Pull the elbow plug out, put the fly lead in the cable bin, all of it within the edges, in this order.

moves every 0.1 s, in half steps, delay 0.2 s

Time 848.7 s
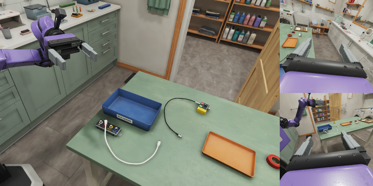C539 R373597271569507572572492431094e266552254 L461570369571512430430492429094e389620461

hold
L503508490502502500500
L506522477502504500496
L512542455506508501500
L520560436508512501497
L524574418510514501500
L527584410510516501497
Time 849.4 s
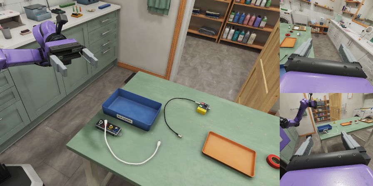C539 R373597271569507572572492431094e266552254 L463575364568514428428494431087e390619461

L528590404510516501500
L528592404512516501497
L528592404512518501500
L528592404512518501495
L526600416514520501500
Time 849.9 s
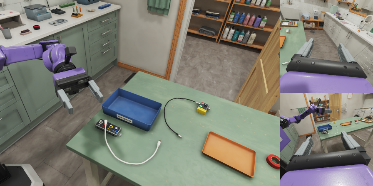C539 R373598271569507572572492431094e266552254 L469594343559521422420498439081e398608458

L525608432516522500494
L518596462516520502500
L509568491512514501500e515462475
L503540512508508501500e500480496
L498526520506506501500e493484505
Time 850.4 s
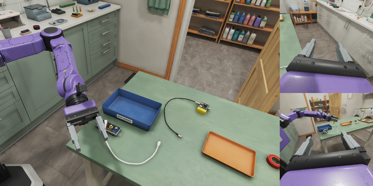C539 R373598271569507572572492431094e266552254 L474616328546530417412503453070e409590448

L491530505506506501500e500440484
L493532505506508501500e498360443
L502526522506506501500e487336428
L508520537508504501500e481380444
L503528553510506501495e482426462
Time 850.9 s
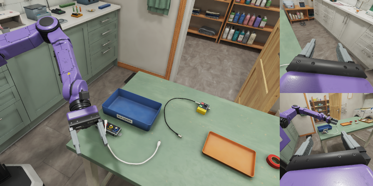C539 R373597271569507572572492431094e266552254 L473623330541534415409505458070e409578444

L496548578514512501500
L494562604520514504495
L492566618523516506500
L490560622523516508496
L492554626523514510500e492464457
